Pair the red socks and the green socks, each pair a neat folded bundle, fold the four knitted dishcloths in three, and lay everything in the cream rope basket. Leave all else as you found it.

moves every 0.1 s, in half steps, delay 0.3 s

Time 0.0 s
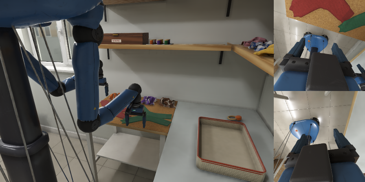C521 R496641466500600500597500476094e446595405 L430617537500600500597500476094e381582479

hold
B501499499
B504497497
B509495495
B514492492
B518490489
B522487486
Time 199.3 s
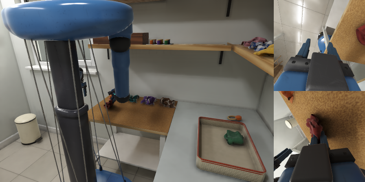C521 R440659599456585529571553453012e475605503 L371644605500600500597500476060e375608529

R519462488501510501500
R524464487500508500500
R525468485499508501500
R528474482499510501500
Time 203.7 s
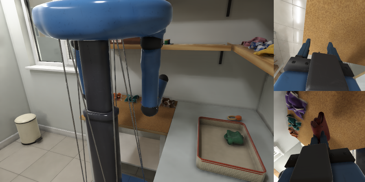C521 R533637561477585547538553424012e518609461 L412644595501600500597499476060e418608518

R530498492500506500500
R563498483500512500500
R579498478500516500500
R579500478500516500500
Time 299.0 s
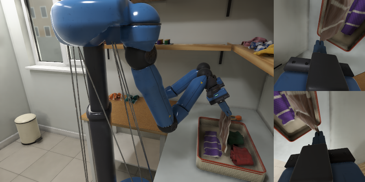C521 R615605431547578459575440473003e534606418 L634605483560579489425560527002e534605498

hold
hold
hold
hold
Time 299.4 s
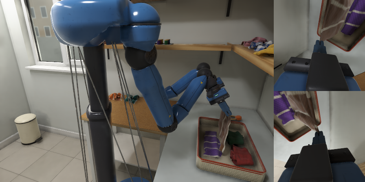C521 R615605431547578459575440473003e534606418 L634605483560579489425560527002e534605498

hold
hold
hold
hold
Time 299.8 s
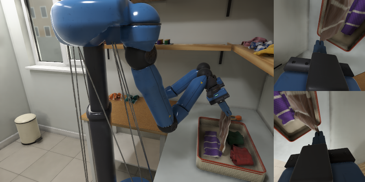C521 R615605431547578459575440473003e534606418 L634605483560579489425560527002e534605498

hold
hold
R505504491 L506504494
R511508486 L511508488501500501500
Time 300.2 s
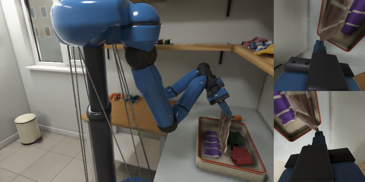C521 R615605431547578459575440473003e534606418 L634605483560579489425560527002e534605498

R511512486501500501500 L512510487
R508512488 L511510488
R505512491 L507512493501500501500
R503512494500500503500 L503512497
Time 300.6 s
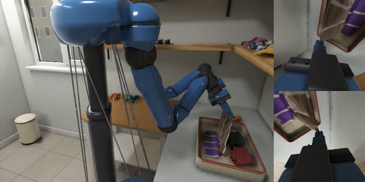C521 R616606429547578459575440472003e534606417 L635606481559580490425560528002e535604498

R499514499 L497514500
R493516502 L494516503500498503500
R489516503501500501500 L490516504
R487514505 L489514506501500501500
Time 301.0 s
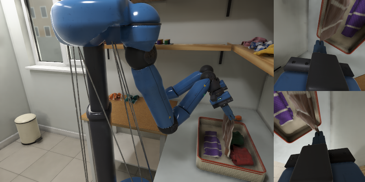C521 R618609428546579460576442472003e534607416 L636609479559580490424559528002e535604497

R486510506500500503500 L485510507
R482506508 L482506510501500501500
R478504512 L481504515
R476502516 L478502518501500501500
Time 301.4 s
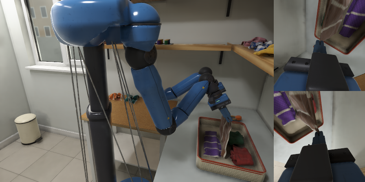C521 R615613429545580461577443472003e532608415 L634612480557581491423557528002e533605497

R476502516500502503500 L475504518
R476504513 L476504516500500503500
R479508513501500501500 L478508515
R479514513503498503500 L479512513502500504500
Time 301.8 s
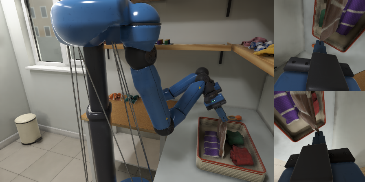C521 R611613432544580460578443472003e530608415 L629613483556582491423556528002e529607499

R478520512504498504500 L479518513502500504500
R479522510504500504500 L478520512500500506500
R479522510502500504500 L479522510500500506500
R478522509502500504500 L481522512502500504500
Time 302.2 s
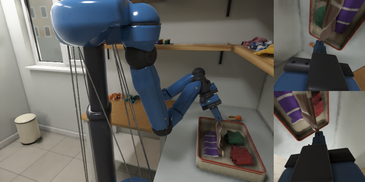C521 R606616435543582462579445472003e527609415 L625616486554583491421555529002e526608500

R479522508503500506500 L482524510502502504500
R480522506503498506500 L482522508500502506500
R480522506504498504500 L482522508502500507500
R480522506504500504500 L482524508503500506500
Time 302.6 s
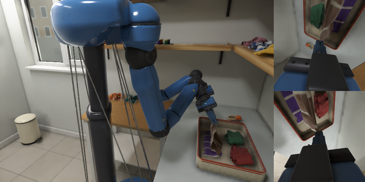C521 R601621437541584464580448471003e524610414 L620621489551585491419552529002e521610501

R480524506504500507500 L482524508503500506500
R482526505504500507500 L482524508500500506500
R483526503503500506500 L483526506500500506500
R485524505504498504500 L486524506503500506500
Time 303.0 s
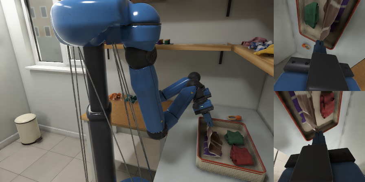C521 R597626439538586466582452470003e521611412 L616626490547588491417548530002e518611502

R489516503 L492516503
hold
L500500500500500500500
hold
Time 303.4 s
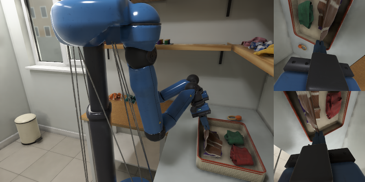C521 R594631440535589469584456469003e519612410 L613631492544590492416544531002e515612502

hold
hold
R497500494501500501500 L496500499499500501500
R493502490504498501500 L491502495500500503500
R493506490506498500500 L493506493500500503500
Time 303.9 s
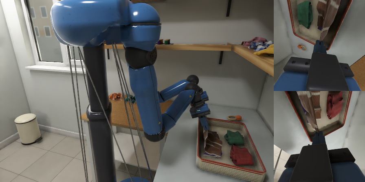C521 R594632440535589470584456469003e518612410 L613632492544590492416544531002e514612502

R494508492506498500500 L498508493500500503500
R503512491506498503500 L504510493500502503500
R508514491506498503500 L508512494502502504500
R514518491504498504500 L517518494500500506500
